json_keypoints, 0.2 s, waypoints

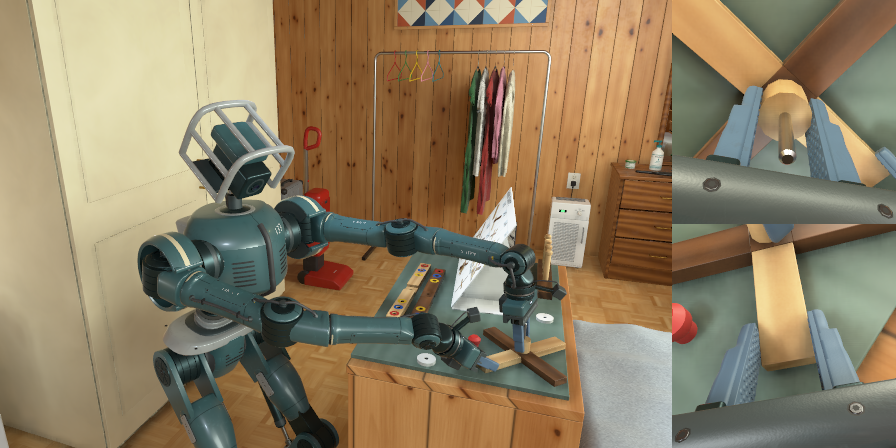R 640 215 871, 36 74 -56, 90 -43 0, 35. L 684 308 893, 14 4 -99, 9 -100 -3, 32. Base. Camera 1059 -789 1544, -62 72 -31, 76 65 -1
{"right": {"points": [597.2, 125.7, 939.1, 615.4, 227.0, 871.5, 665.0, 203.0, 871.4]}, "left": {"points": [667.8, 303.5, 1011.6, 686.6, 282.1, 892.1, 681.8, 334.2, 893.5]}, "base": [0.0, 0.0, 0.000]}

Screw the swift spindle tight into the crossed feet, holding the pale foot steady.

{"right": {"points": [596.3, 126.0, 939.9, 630.1, 219.4, 871.8, 648.2, 210.9, 872.0]}, "left": {"points": [667.6, 302.8, 1010.3, 680.6, 299.8, 890.6, 688.2, 319.4, 892.8]}, "base": [-0.1, 0.1, 0.000]}
